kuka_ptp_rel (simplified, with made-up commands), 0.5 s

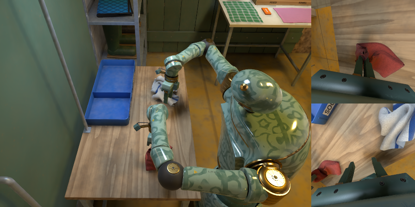R joints 115 80 -92 131 -114 104 -134, 407 -309 931, 8 15 -99, -45 -88 -17, 51. L joints 107 1 -94 88 135 -131 121, 482 0 888, 8 32 -94, -21 -92 -33, 6. Torso joints 214. Base. Camera 474 552 1796, 0 -69 -72, -100 -1 1

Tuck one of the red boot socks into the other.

R: PTP_REL {A1 -0.29, A2 0.03, A3 -0.18, A4 0.02, A5 -0.10, A6 -0.36, A7 0.12}
L: PTP_REL {A1 -1.96, A2 -20.49, A3 -9.83, A4 -13.70, A5 -0.41, A6 -6.46, A7 -0.22}
L: GRIP(7.6)
SET_torso({t1 1.8})
